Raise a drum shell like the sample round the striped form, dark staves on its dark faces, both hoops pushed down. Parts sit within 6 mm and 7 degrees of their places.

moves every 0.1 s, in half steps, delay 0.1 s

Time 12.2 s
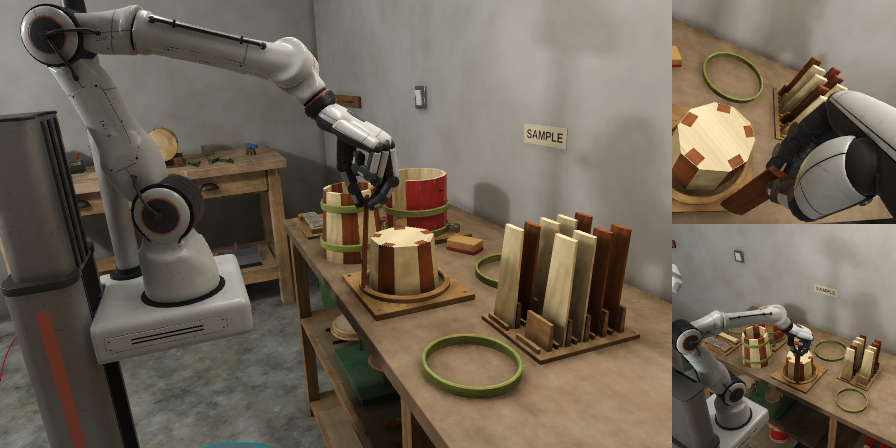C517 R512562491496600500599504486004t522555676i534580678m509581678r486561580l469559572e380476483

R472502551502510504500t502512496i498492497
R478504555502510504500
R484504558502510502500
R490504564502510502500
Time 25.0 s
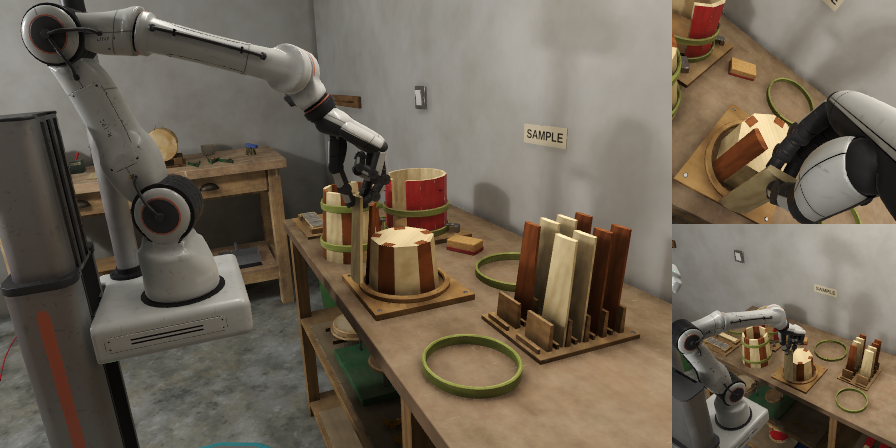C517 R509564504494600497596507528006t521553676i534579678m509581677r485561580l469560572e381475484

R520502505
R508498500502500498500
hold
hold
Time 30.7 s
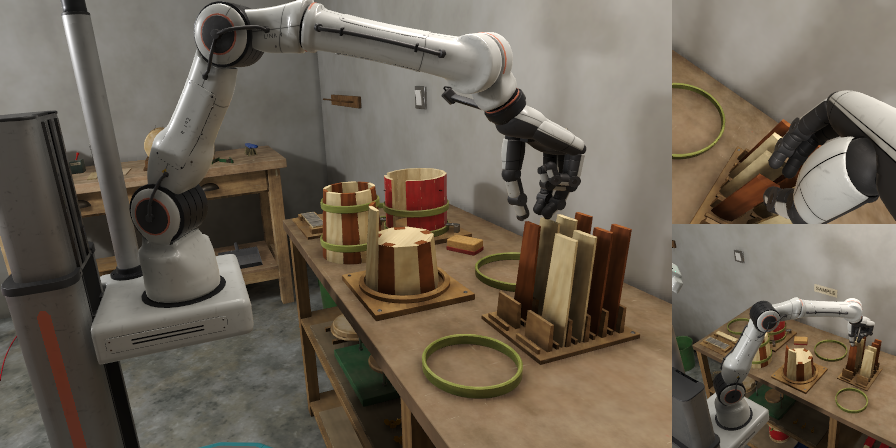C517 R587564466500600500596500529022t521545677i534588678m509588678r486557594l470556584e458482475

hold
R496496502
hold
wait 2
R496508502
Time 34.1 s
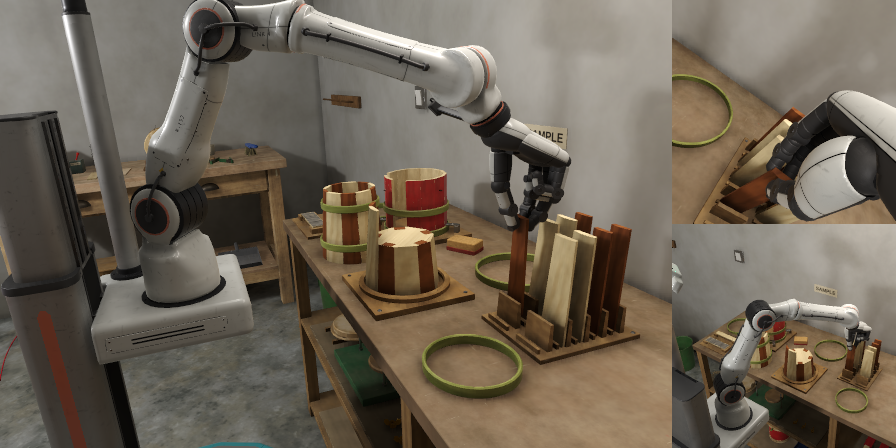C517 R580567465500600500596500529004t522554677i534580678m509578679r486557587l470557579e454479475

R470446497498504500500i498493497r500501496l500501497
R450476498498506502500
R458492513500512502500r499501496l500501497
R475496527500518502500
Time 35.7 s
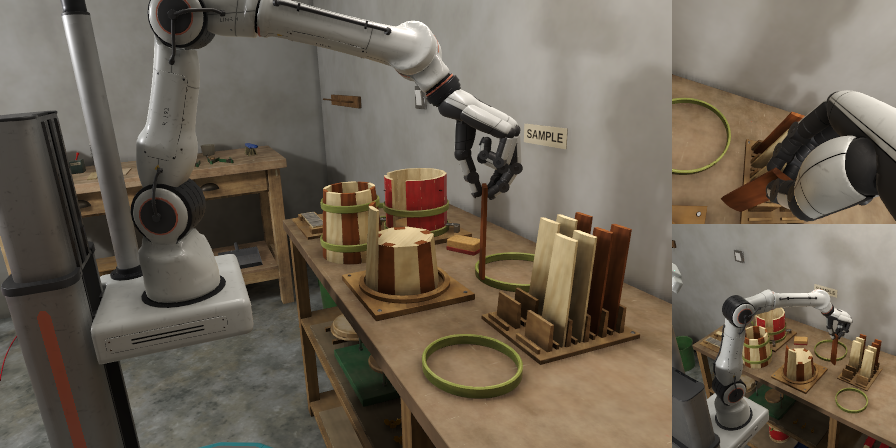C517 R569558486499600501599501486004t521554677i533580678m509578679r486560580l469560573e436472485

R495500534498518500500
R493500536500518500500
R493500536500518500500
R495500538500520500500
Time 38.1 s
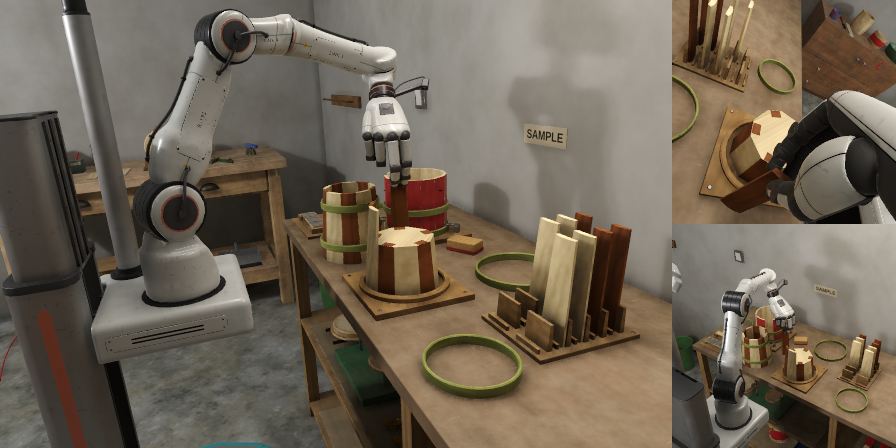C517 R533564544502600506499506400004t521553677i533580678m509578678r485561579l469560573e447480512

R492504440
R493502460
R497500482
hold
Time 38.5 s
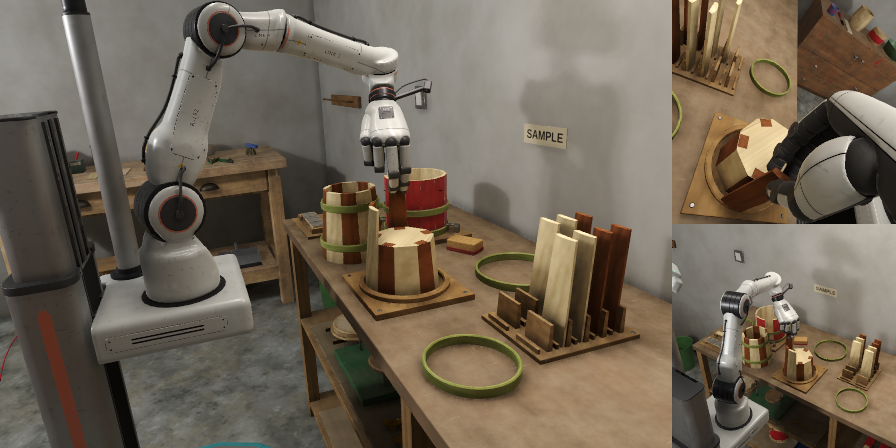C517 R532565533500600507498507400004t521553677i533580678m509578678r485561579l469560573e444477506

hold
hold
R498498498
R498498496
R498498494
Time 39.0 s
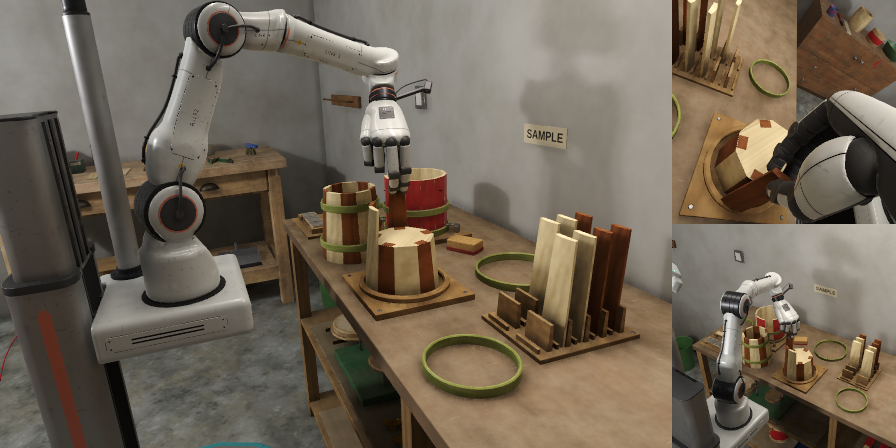C517 R532565533500600507498507400004t521553677i533580678m509578678r485561579l469560573e444477506

hold
hold
hold
R500496488504492500500
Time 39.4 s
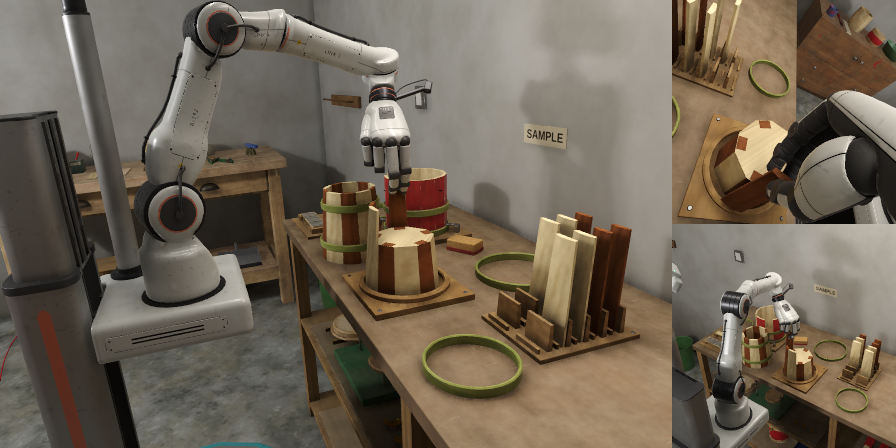C517 R532565532500600507498507400004t521553677i533580678m509578678r485561579l469560573e444476506

R501496478506484502500
R499498476
R499504482
R500510488500500500500
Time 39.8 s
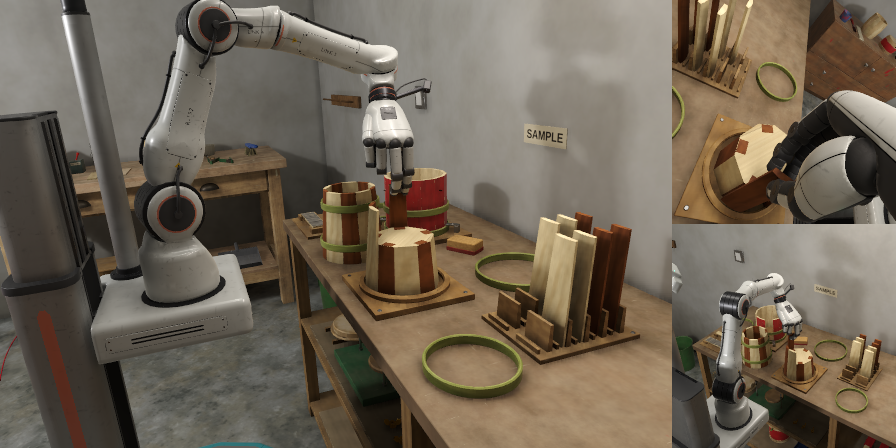C517 R532565529498600510505510401004t521553677i533580678m509578678r485561579l469560573e441475503

R498516494
R498520496
R498522498
R498520498
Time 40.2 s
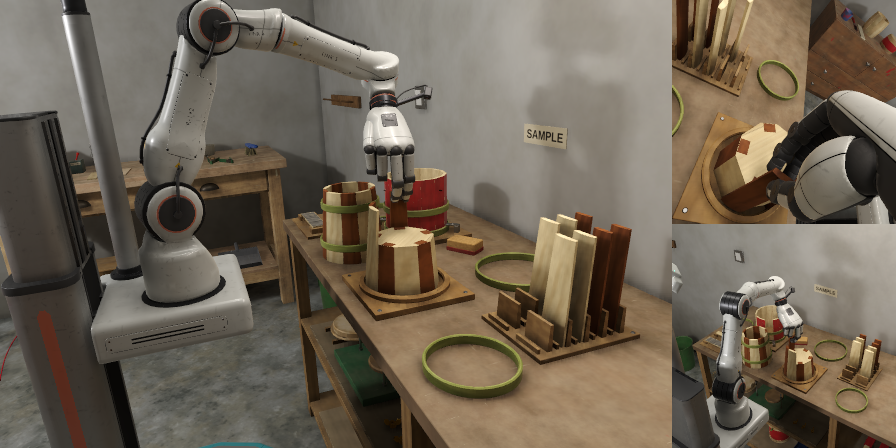C517 R532569528498600510505510401004t521553677i533580678m509578678r485561579l469560573e442475503

R498516498
R498508498
hold
hold
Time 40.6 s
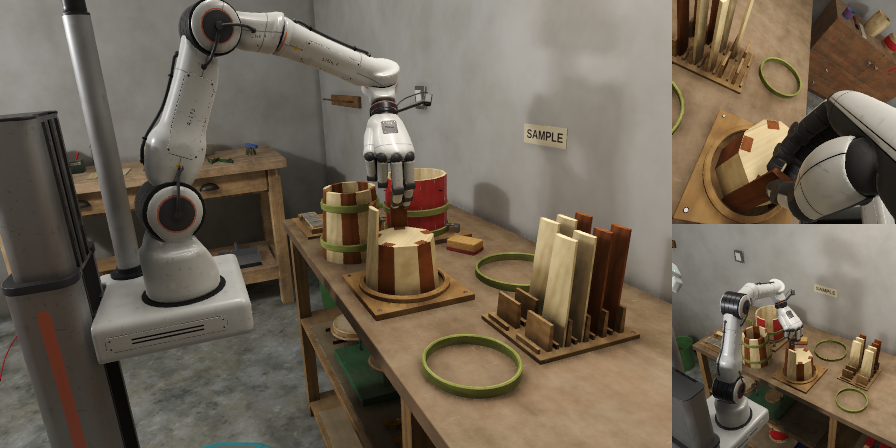C517 R532573528498600510505510401004t521553677i533580678m509578678r485561579l469560573e442476503

R498500498t500511497i499495498m500494497
Rt500504499i500498499m500498499
R498502498t500499500i500501500m500501500
R498500498t500499500i500501500m500501500
R498480498t500498500i500502500m500502500
R500456498t500498500i500503500m500503500
R504442494502496500500t500495499i500506500m500507499r500499502l500499502
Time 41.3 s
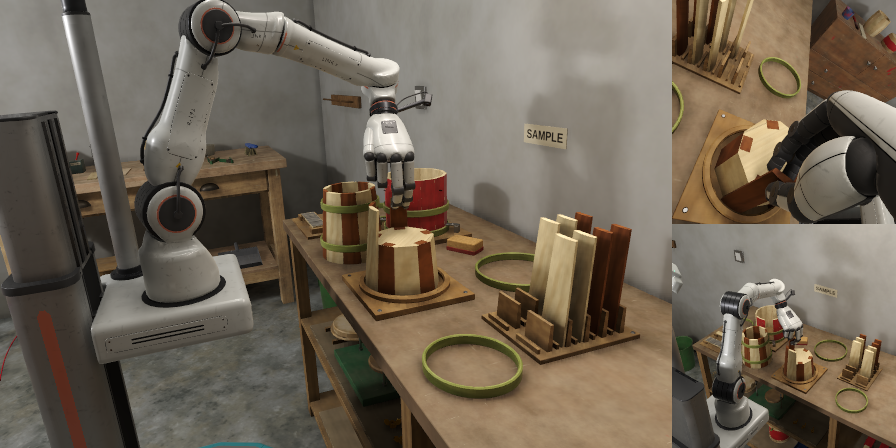C517 R532572528498600509505510401008t521551677i533581678m509580679r485561579l469560573e442475503

R510446488500490500500t500494500i500506501m500508500r501496504l501497506
R527464473498476500500m500506500r500497509l501498505
R544486455498462500500t500498500i500501500m500502500r500499506l501498507
R554496446498456498500r500500504l500500504
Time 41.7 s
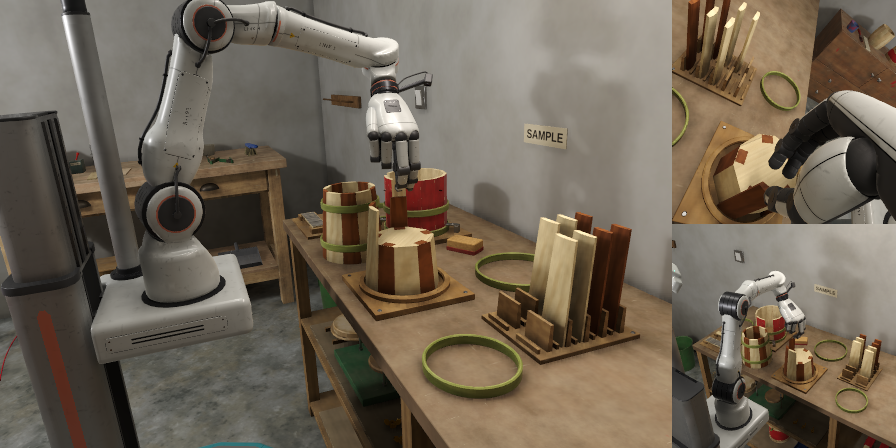C517 R535561525497600509514509401021t521545677i533588678m509588678r486557584l469557577e440474501

R556498446498454496500r500500503
R554498448498454496500r500500503l501500502
R552498448498456496500r500500503
R552498448498456496500r500500503
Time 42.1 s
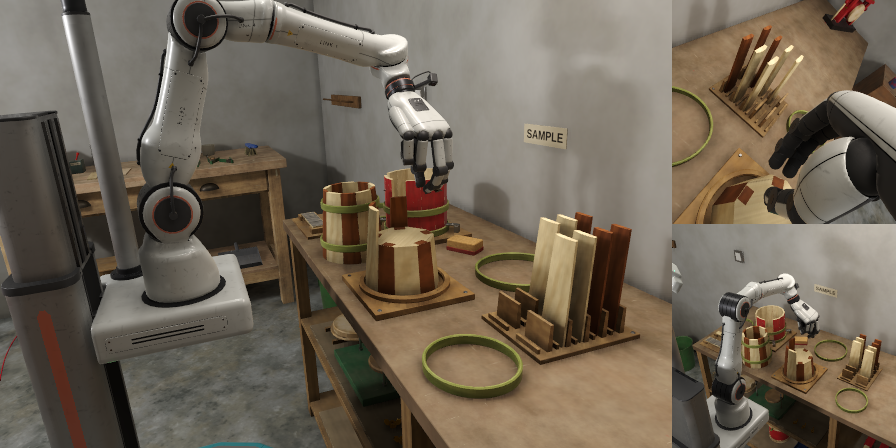C517 R548561514495600507548508412021t521545676i533587678m509588678r486557590l469557582e438473496

R552498450498456494500r500500503l500499501
R550500450498456494500l500499501
R548500452498458494500
R546500455500462496500l501499501
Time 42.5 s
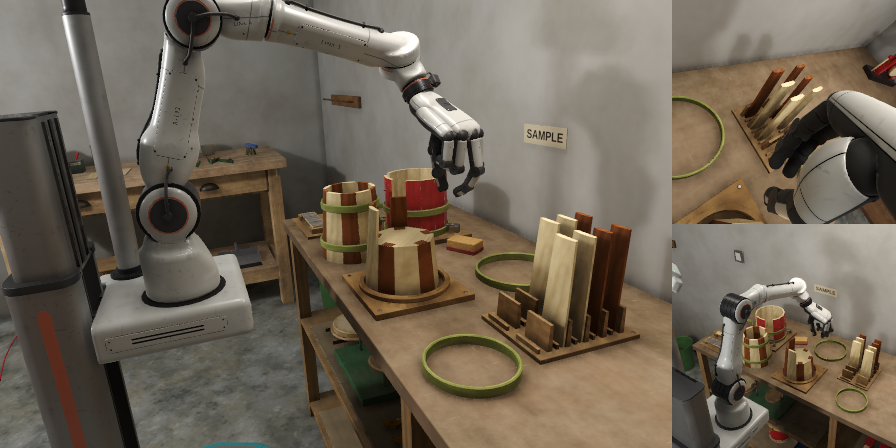C517 R559561503494600503574506433021t521545676i533587678m509588678r486557593l469556583e438473492

R541500459500466496500
R535502463500470494500
R531502467500472494500
R529500469500474496500
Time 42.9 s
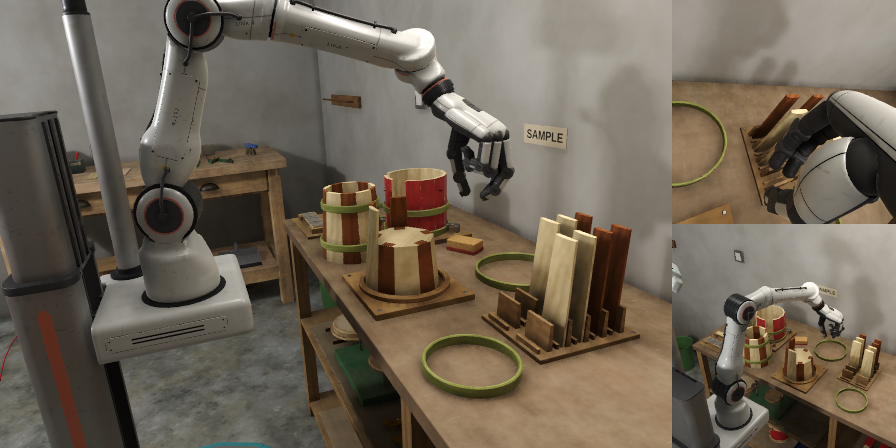C517 R569561494495600501589505455021t521545676i533587678m509588678r486557594l470555584e440473490

R529500471500476496500
R527502473502478496500
R523500475502480496500
R523500477500480496500
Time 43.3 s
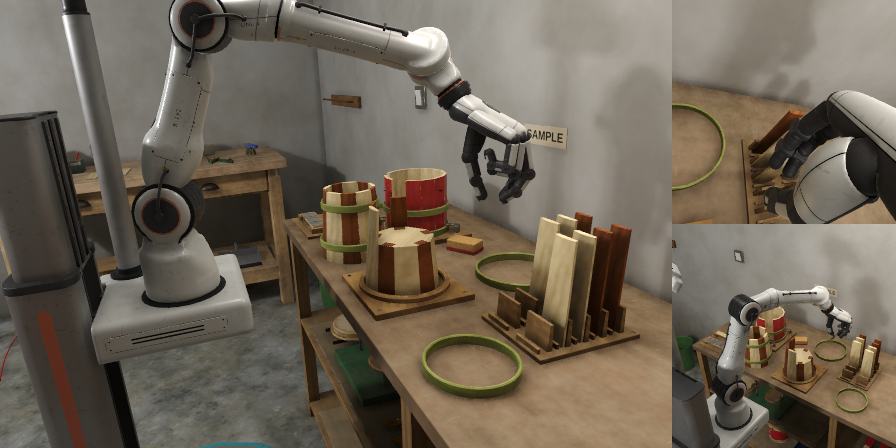C517 R576562488496600501596504473021t521545676i533587678m509588678r486557594l470555584e444474487

R521502477500480496500
R521502477502480498500
R521500477502482498500
R521500479500482498500
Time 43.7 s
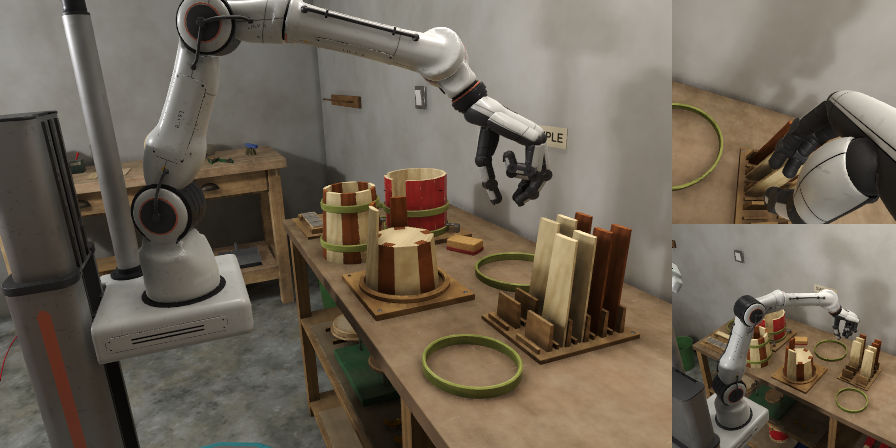C517 R581562483498600500599502489021t521545676i533587678m509588678r486557594l470555584e448476485

R519502479500482498500
R521502479502482496500
R521500479502480496500
R521500477500480498500
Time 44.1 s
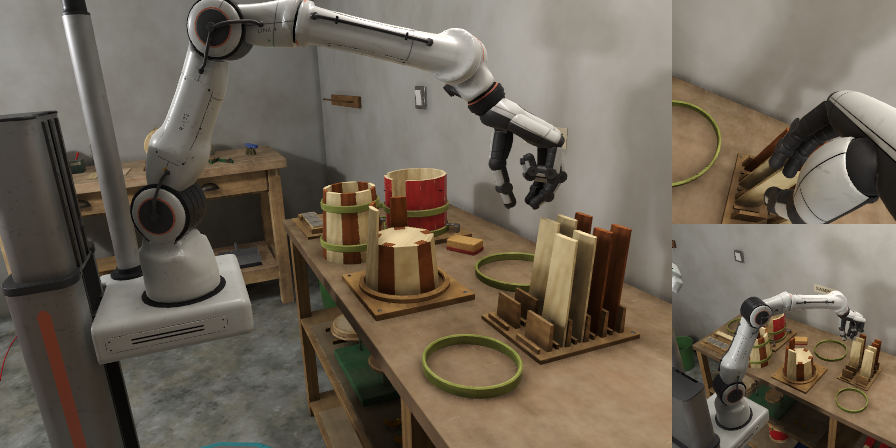C517 R586563478499600500600501503021t521545676i533587678m509588678r486557594l470555584e454478482

R521502477500480498500
R523502475502480498500
R521502477502480498500
R519502479500484498500
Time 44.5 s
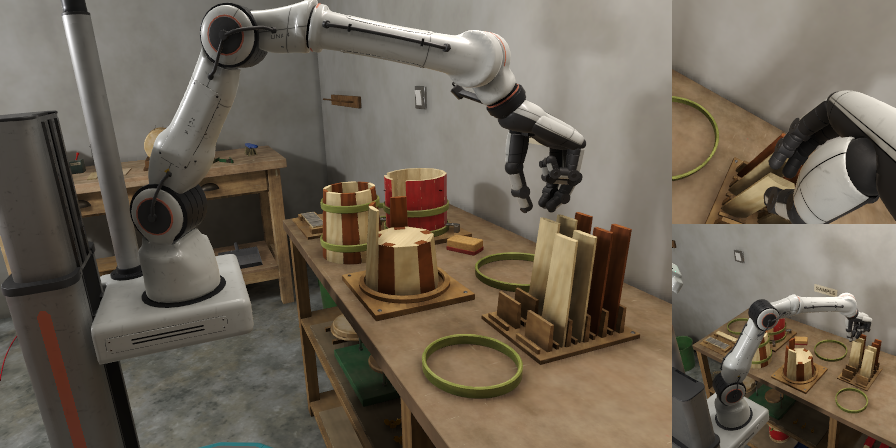C517 R592563473499600500598500519021t521545676i533587678m509588678r486557594l470555584e460482478

R515500484500488498500
R506498492502492498500
R500498498
hold
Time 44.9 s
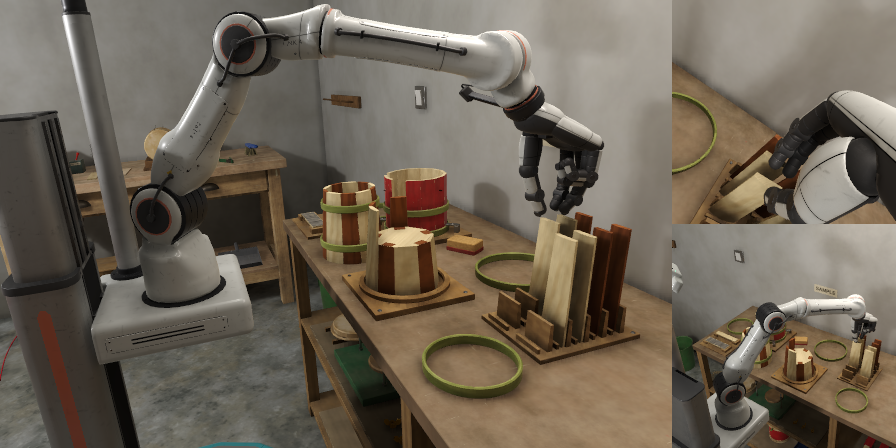C517 R596564469500600501596499530021t521545676i533587678m509588678r486557594l470555584e465486475

hold
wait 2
R496498502
hold
R498498502
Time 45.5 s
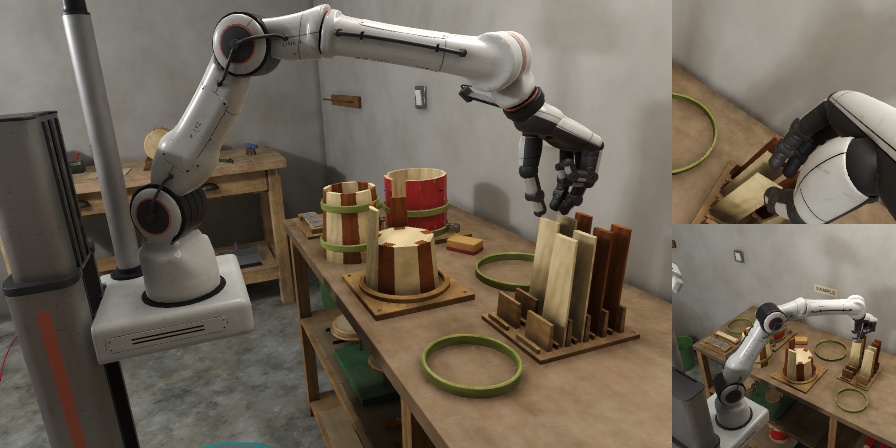C517 R595564469501600501596499530021t521545676i533587678m509588678r486557594l470555584e465486475

R498498502
hold
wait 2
R498500500e502494500
Re504488500
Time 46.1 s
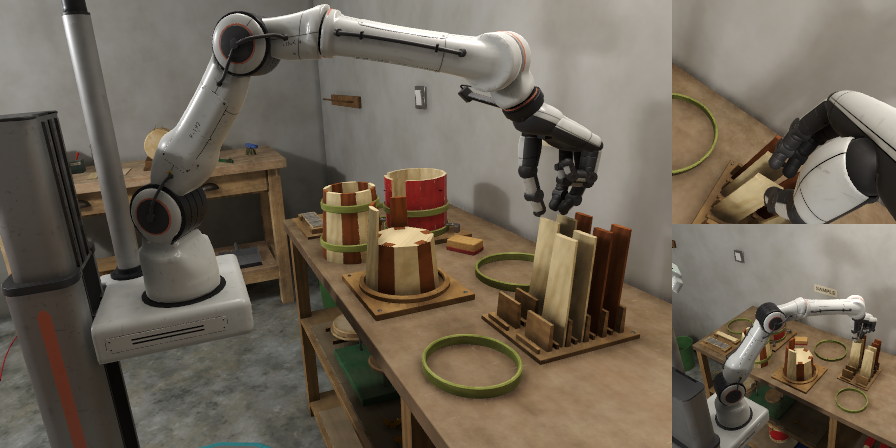C517 R595564470501600501596499529021t521545676i533587678m509588678r486557594l470555584e465486475

Re504482500
Re506476500
Re506472500
Re506468500
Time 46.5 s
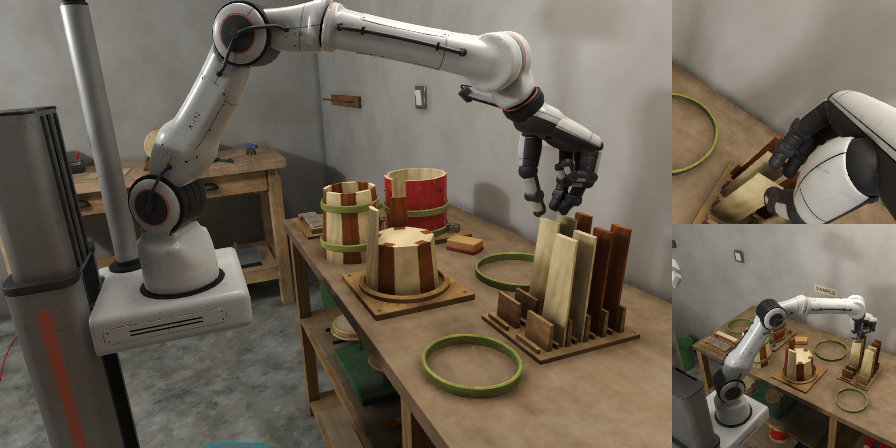C517 R595564470501600501596499530021t521545676i533587678m509588678r486557594l470555584e465482475

Re508466500
Re508466498
Re508468498
Re508468498
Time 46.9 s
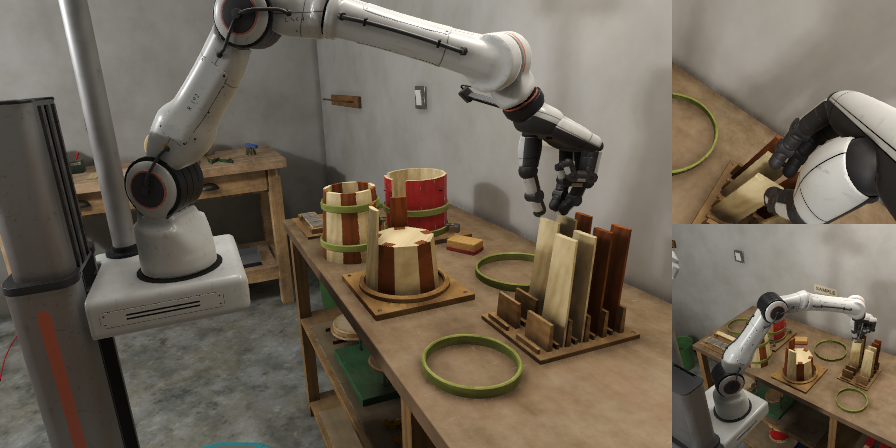C517 R595564470500600501596499530021t521545676i533587678m509588678r486557594l470555584e467475475

Re508472498
R496498502e508476500
Re506480500
Re504484500
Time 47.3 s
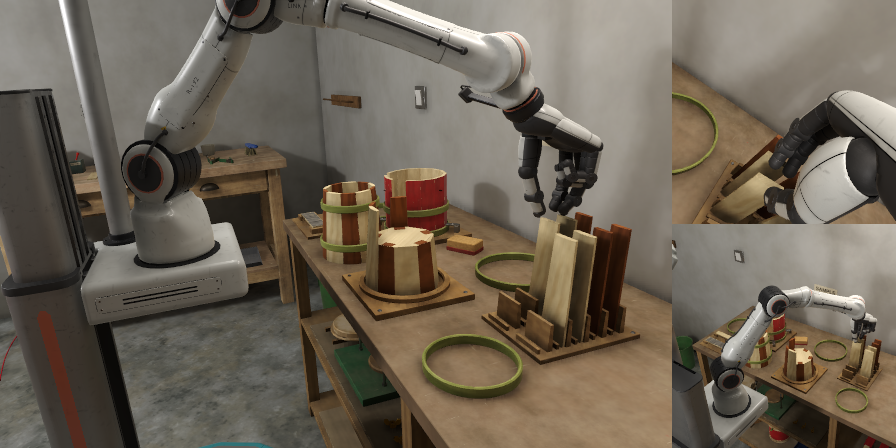C517 R595564470500600501596499529021t521545676i533587678m509588678r486557594l470555584e469468474

R498496500
R498496500
hold
hold
R498506500
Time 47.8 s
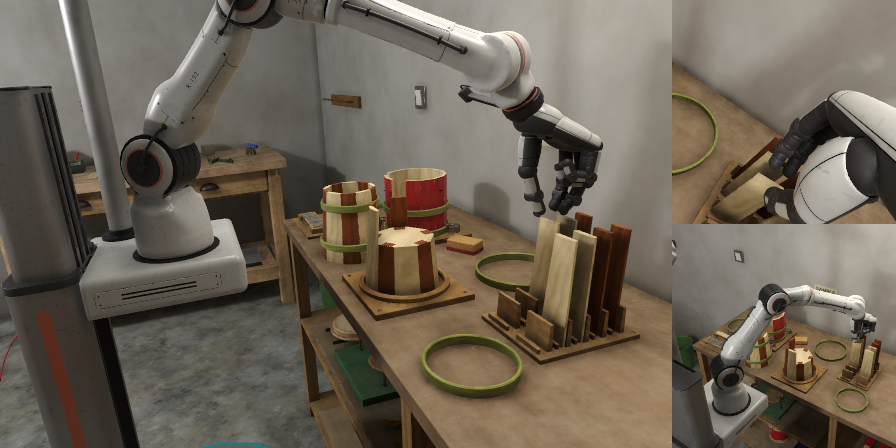C517 R595564470501600501596499529021t521545676i533587678m509588678r486557594l470555584e469466474

R498514500498500500500
R496518500
R494514500
R490510498500500500500
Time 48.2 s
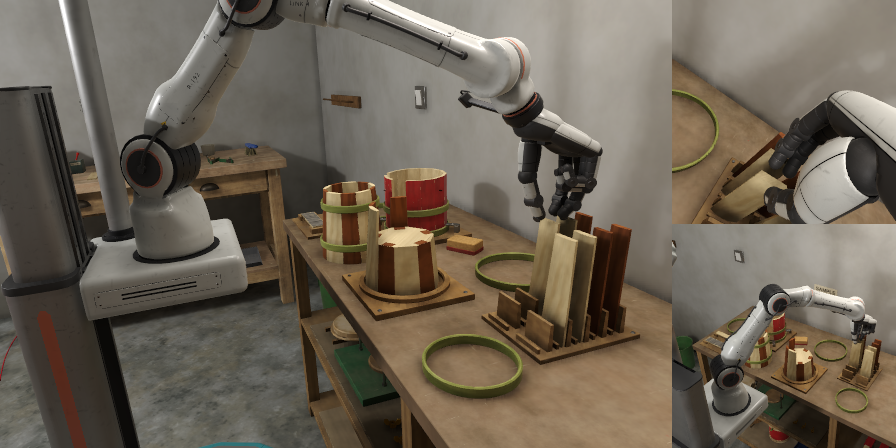C517 R595567470500600500596500529021t521545676i533587678m509588678r486557594l470555584e470467474

R486508496
R482510495
R482512495
R480514495
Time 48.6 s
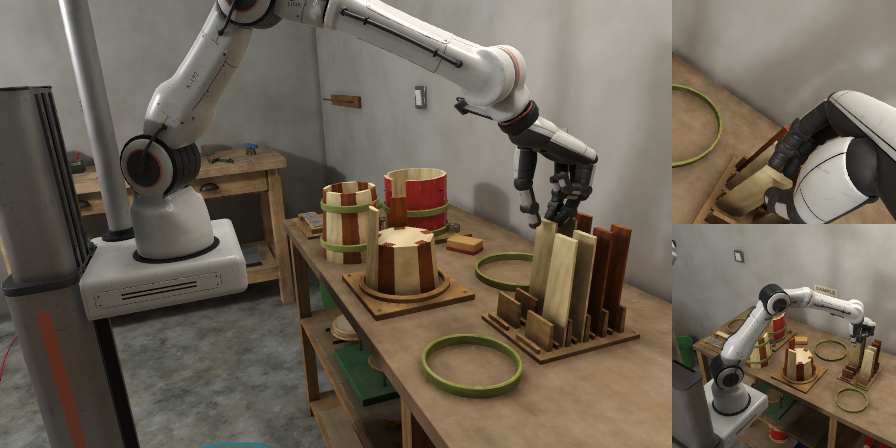C517 R593570469500600500596500529021t521545676i533587678m509588678r486557594l470555584e469466474

R482512495
R488506496
R496500498
hold
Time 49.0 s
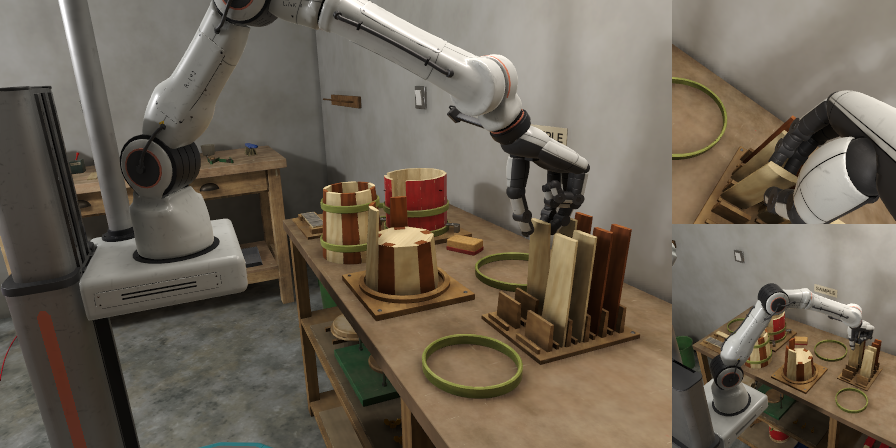C517 R590573468500600500596500529021t521545676i533587678m509588678r486557594l470555584e468465473

hold
Rt500502500i500498500m500497500
Rt500504500i500496500m500495500
Rt500504500m500495500
Rt500504500i500496500m500495500
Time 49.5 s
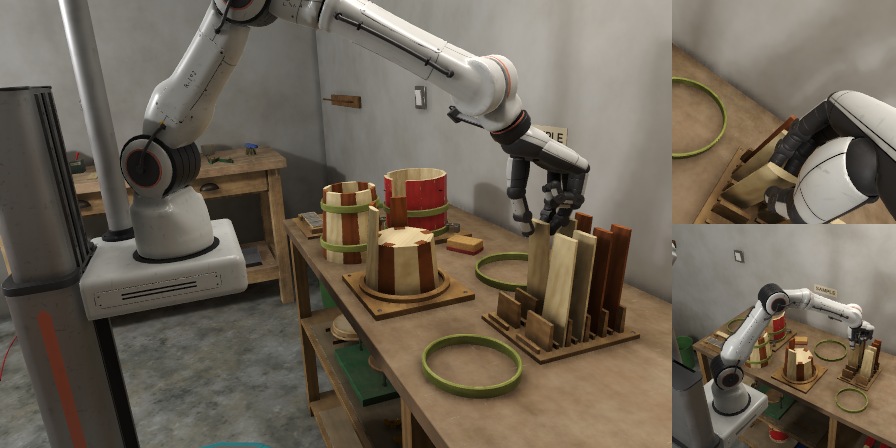C517 R590573468500600500596500529017t521547676i533586678m509585678r486557594l470555584e468465473

Rt500504500i500496500m500495500
Rt500504500i500496500m500495500
Rt500501500i500495500m500494500
Rt500502499i500499500m500498499
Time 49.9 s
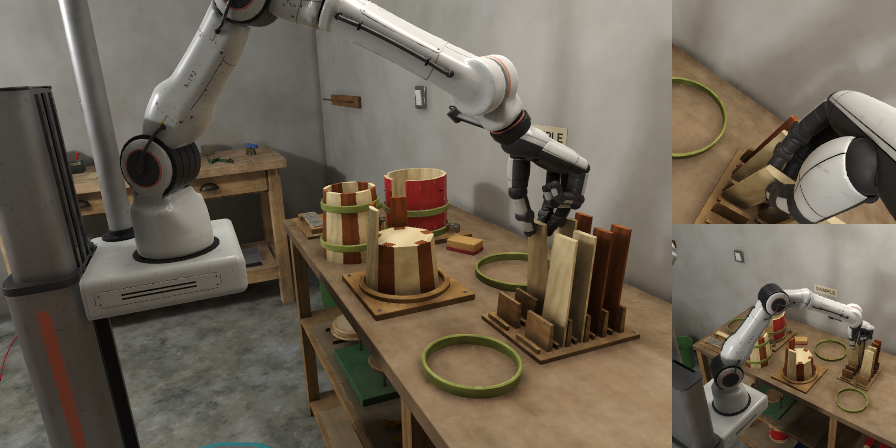C517 R590573468500600500596500529009t521551677i533581678m509580678r486557594l470555584e468465473

Rt501508498i500498499m499497498r500500498l500501498
Rt501514496i499497498m499496497r500500496l501501496
R496494500t501515496i499495498m499494497r500500496
R496478500i499493498m500493497r500500496l501501496
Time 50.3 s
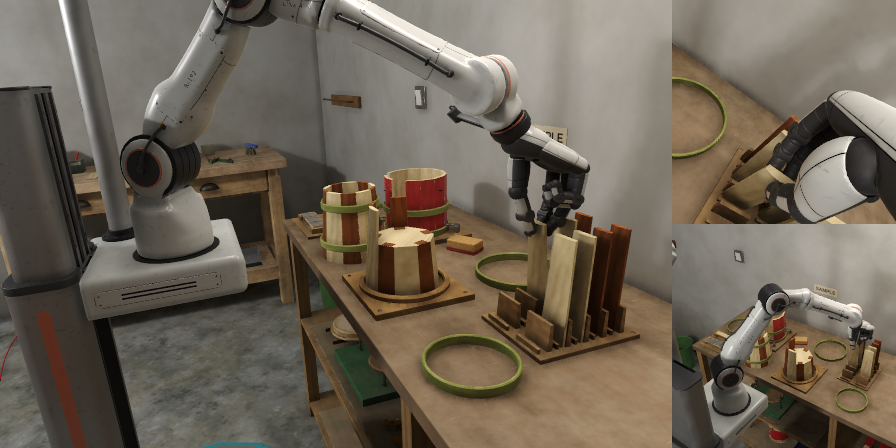C517 R590573468500600500596500529007t522552676i534580678m509579678r486557592l470556582e468466473

R498456500r500500496l501501497
R496434500r500501496l501501497
R488424500r500501496l500501497
R466442499498502502500
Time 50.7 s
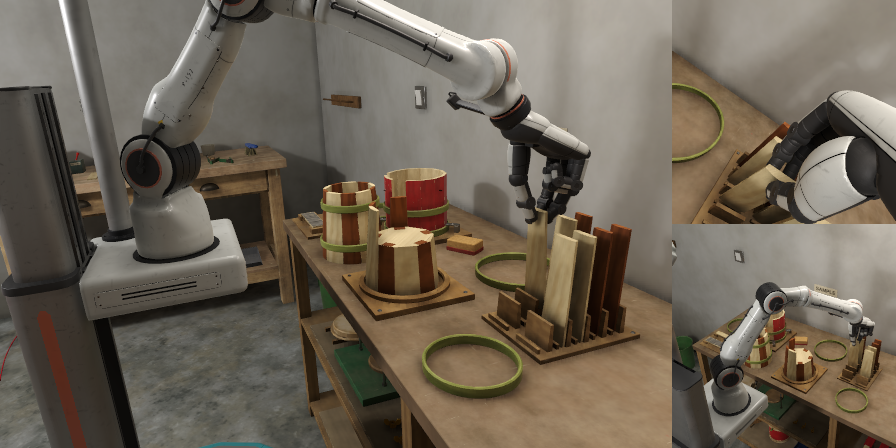C517 R589565468500600500596500529006t521552676i534580678m509579678r486557587l470557578e465463474

R446476502500506502500r500501496l500501497
R453494520500510502500
R467498541500514502500r499501497l500501497
R480500551500514502500
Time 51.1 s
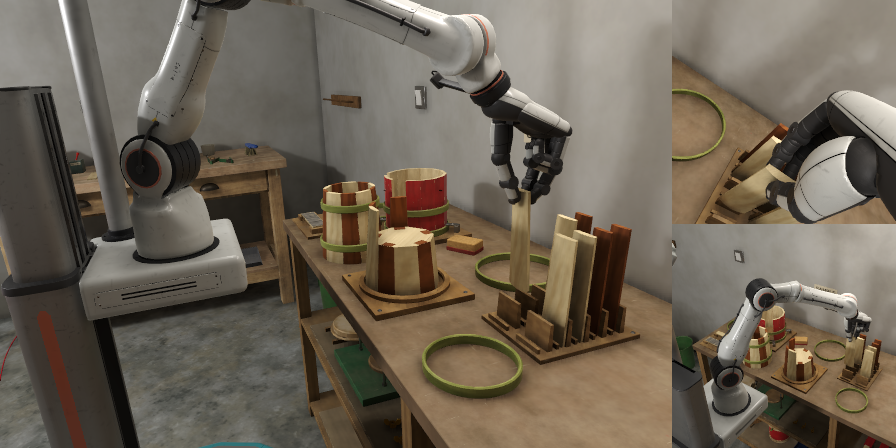C517 R581557469500600500597500525006t521552676i534580678m510579678r486558582l470559574e456457477

R484500550498514502500r499502498
R485498544498514502500
R485498542500512500500
R487498538500510500500
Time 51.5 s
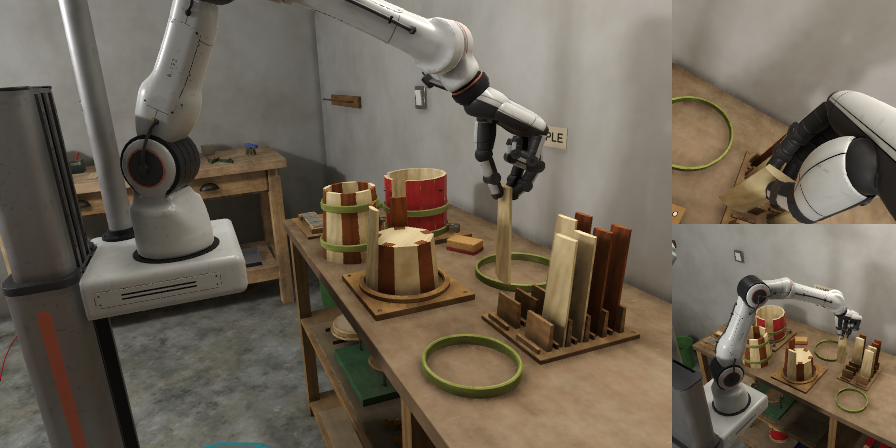C517 R577557480499600499599501514006t521552676i534580678m510579678r485560580l469559573e451454481

R487498538500510502500
R487500536500510502500
R487500536500510500500
R487498536500512500500
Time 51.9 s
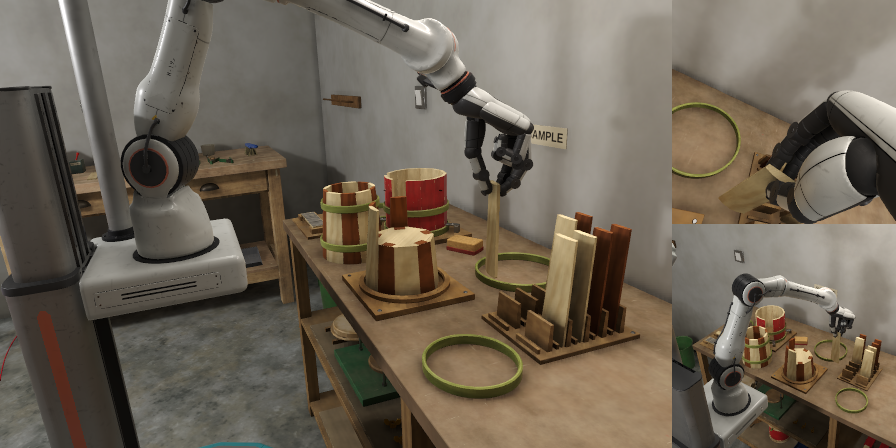C517 R575558488498600500600502506006t521552676i534580678m510579678r485560580l469559572e448453485

R487498534500512502500
R487498534500510502500
R487498536500510500500
R487498536500512500500
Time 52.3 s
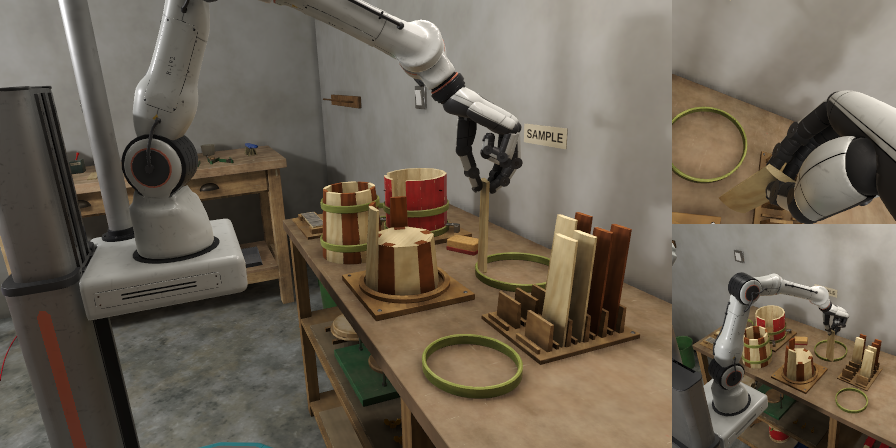C517 R572558496498600500600502497006t521552676i534580678m510579678r485560580l469559572e446452487

R487500538500512500500
R487500540500512500500
R485500542500512502500
R485500542500512502500
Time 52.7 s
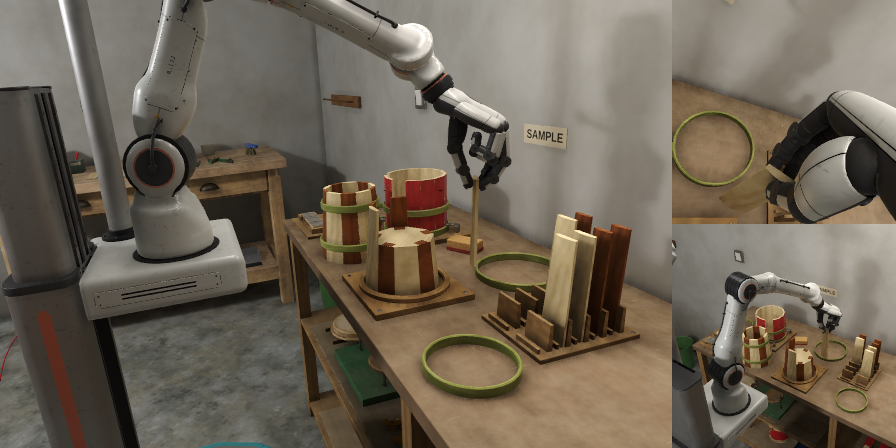C517 R570558504498600500599502488006t521552676i534580678m510579678r485560580l469559572e444451490

R484502546500514500500
R482502551500516500500
R480502557500518502500
R476504565500520502500
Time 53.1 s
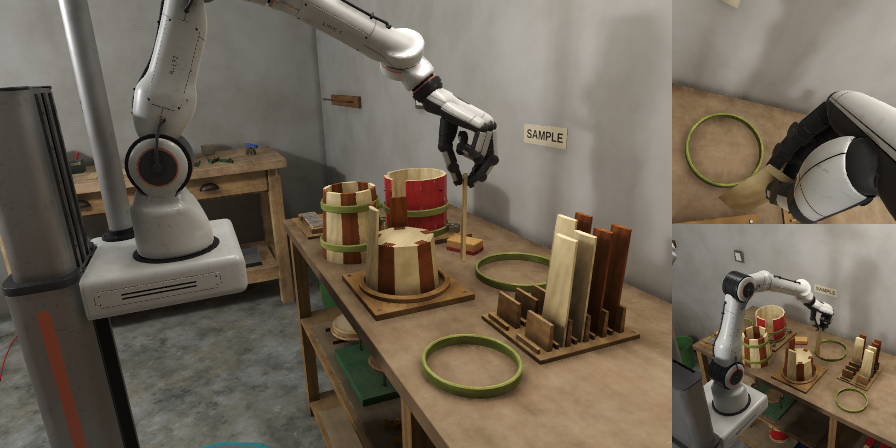C517 R566559514497600500597503477006t521552676i534580678m510579678r485560580l469559572e444451493

R470504569500522502500
R458502575500526502500
R444504574500528502500
R426506570502530502500
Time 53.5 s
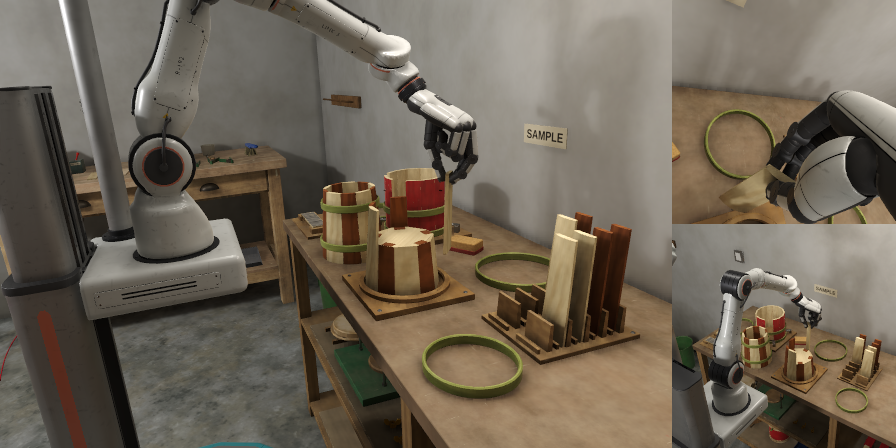C517 R560560530496600501591504460006t521552676i534580678m510579678r485560580l469559572e444452499

R410506561502532502500
R399506543502534504500
R393506524502534504500
R390508504502532504500
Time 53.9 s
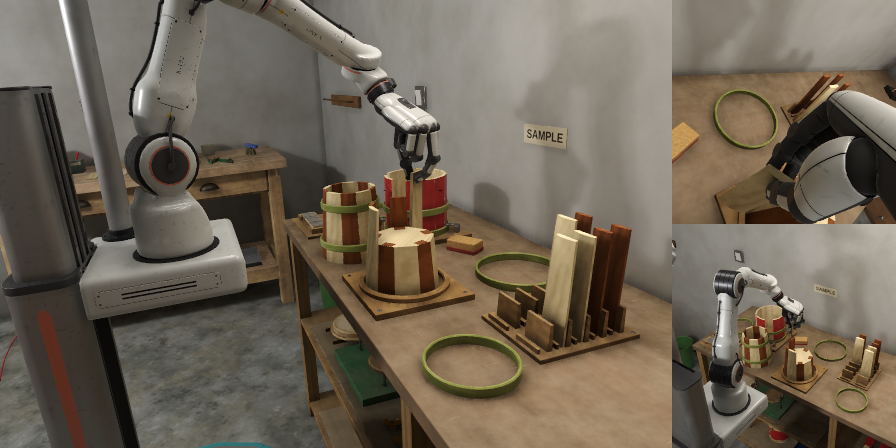C517 R541561543497600503579504439006t521552676i534580678m510579678r485560580l469559572e438451503

R394506486502530504500
R411506475502528506500
R435504466502522506500
R476506449502512506500
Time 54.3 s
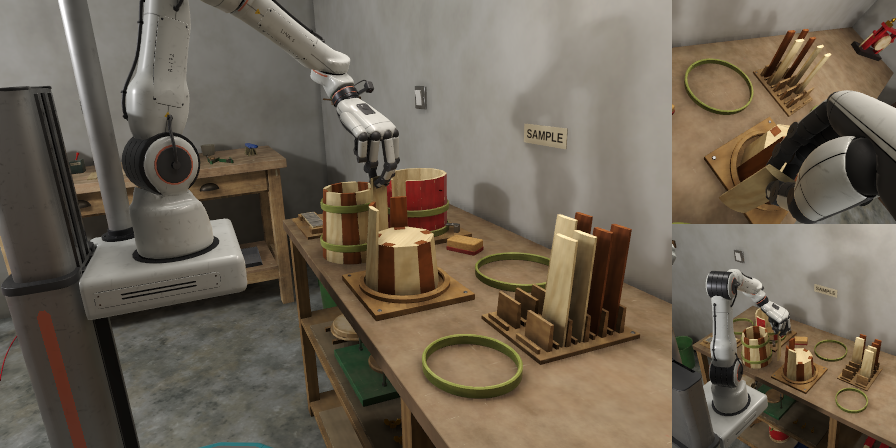C517 R520563542498600505562505422006t521552676i534580678m510579678r485560580l469559572e430449500

R510508434500506504500
R520506443500502504500
R515504464t502513496i498493497r500501499
R509500482
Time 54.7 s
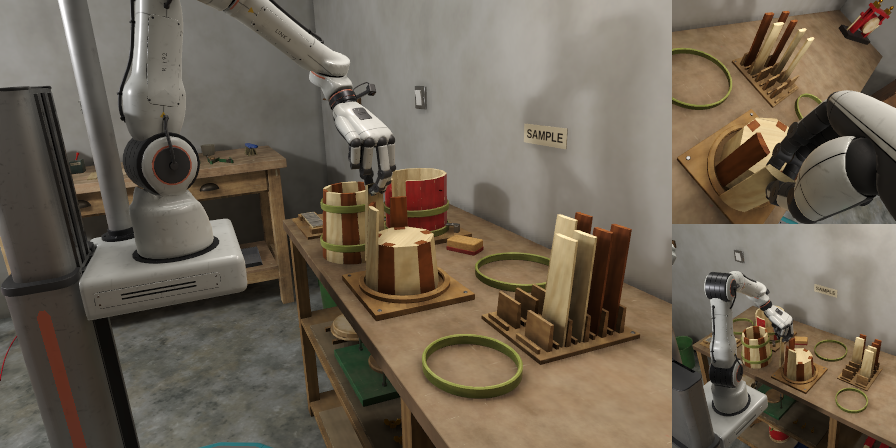C517 R519564531496600506557507418006t521552676i534580678m510579678r485560580l469559572e427448496

R502500492
hold
hold
hold
hold
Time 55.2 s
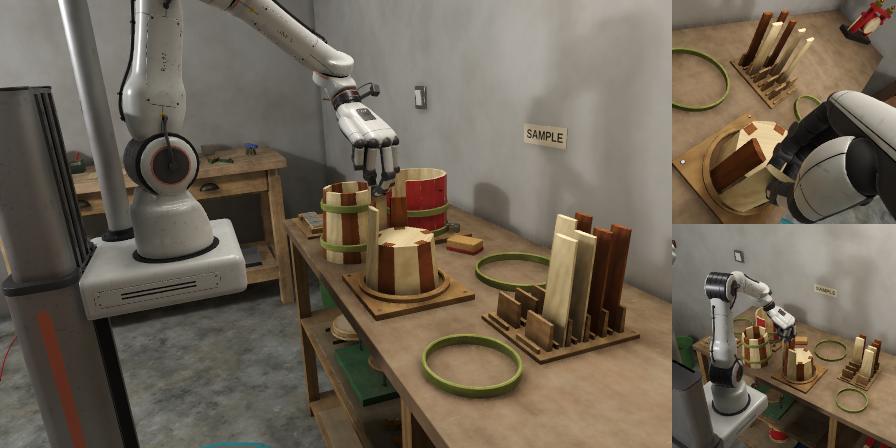C517 R520565529496600506557507418006t522552676i534580678m510579678r486561580l469559572e427448496

R500498496
hold
hold
hold
R504496488508494502500
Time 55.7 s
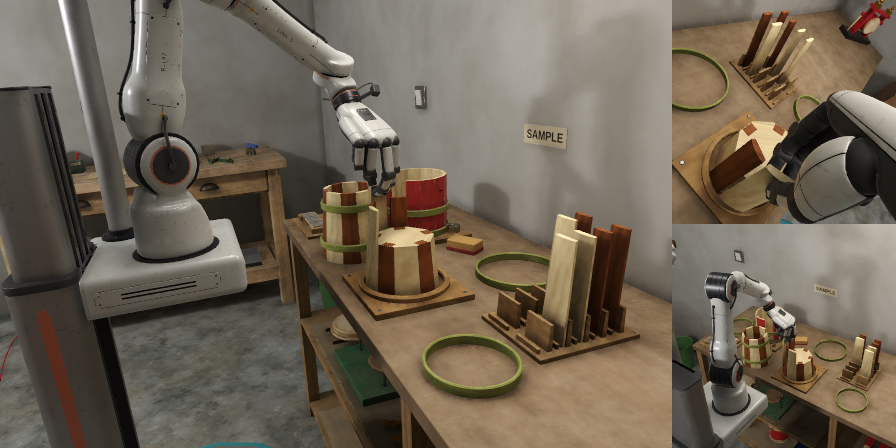C517 R520565529496600506557507418006t522552676i534580678m510579678r486561580l469559572e427448496

R509492476514490506500
R509492476510492504500
R507496484500496498500
R504502492492500496500
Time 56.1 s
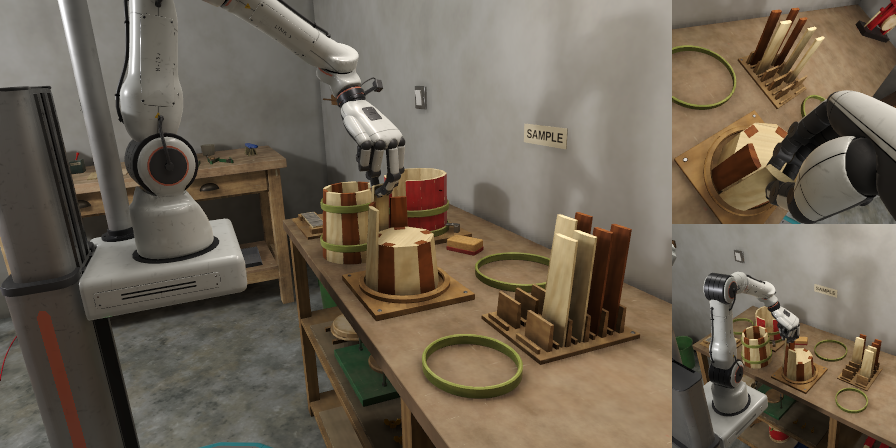C517 R522564525492599511561514422006t522552676i534580678m510579678r486561580l469559572e425447493

R500506498490502494500
R500512500
R498518498498500498500
R500522498
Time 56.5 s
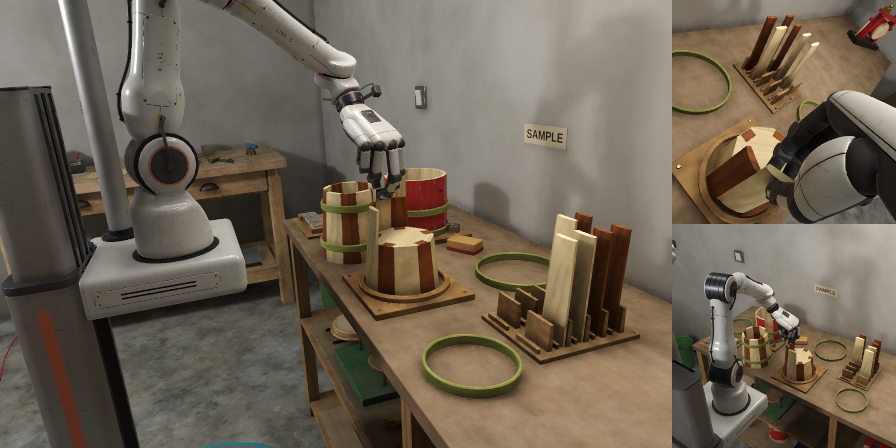C517 R522566525496600506561508421006t522552676i534580678m510579678r486561580l469559572e426447494

R500522498502500500500
R500520498504500502500
R498516496506500504500
R500510498
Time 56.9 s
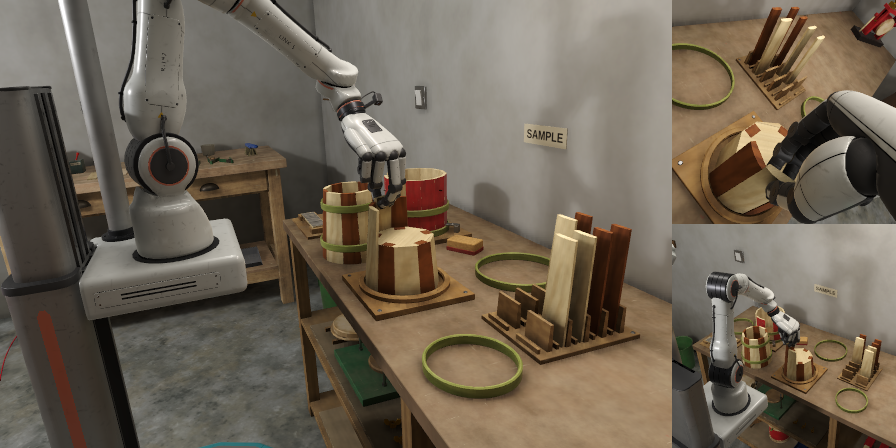C517 R522571525494599508561510422006t522552676i533580678m510579678r486561580l469559572e429448495

hold
hold
hold
R498500498t501507498i499497499m499496498
R498504498t499500500i500499500m500499500
